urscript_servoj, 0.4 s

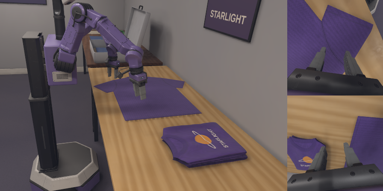R joints 164 7 -39 107 27 -54 -47, 429 -508 1003, 18 -6 -98, -24 96 -10, 46. L joints 126 31 55 123 89 75 -82, 388 89 890, 0 0 -100, -66 75 0, 50. Torso joints 688. Base. Camera 117 -1516 1494, 28 86 -42, 96 -28 6
servoj([2.8567, 0.1191, -0.6801, 1.8715, 0.4701, -0.9402, -0.8231]) # right
rq_move(130) # right
servoj([2.1947, 0.5485, 0.9571, 2.1385, 1.5478, 1.3014, -1.4394]) # left
rq_move(121) # left
set_torso([0.688])
set_base([0.000, 0.000, 0.0000])

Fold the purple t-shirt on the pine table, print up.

servoj([2.8577, 0.1813, -0.5922, 1.9518, 0.3444, -0.8457, -1.0759]) # right
servoj([2.1940, 0.5696, 0.9498, 2.2225, 1.5117, 1.2728, -1.1403]) # left
set_base([0.000, 0.000, 0.0003])
